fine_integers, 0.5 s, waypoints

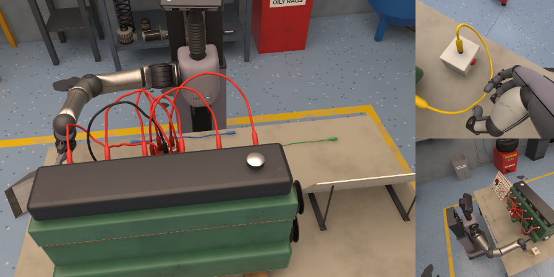R 516 -467 104, 44 44 -78, -3 -86 -50, 16, tips 14 20 91, 15 59 91, 6 37 62, -8 33 56. Base. Camera 1334 -49 1102, -69 4 -72, 9 100 -4
51622,-46711,10424,-25631,1961,-5791,1553,1389,1972,9055,1450,5891,9115,552,3680,6245,-822,3349,5558,0,0,0

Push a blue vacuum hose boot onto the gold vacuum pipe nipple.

38407,-45291,8924,-26209,-734,-5683,1598,1457,1977,9055,1451,5901,9115,553,3674,6221,-824,3348,5568,2,3,2
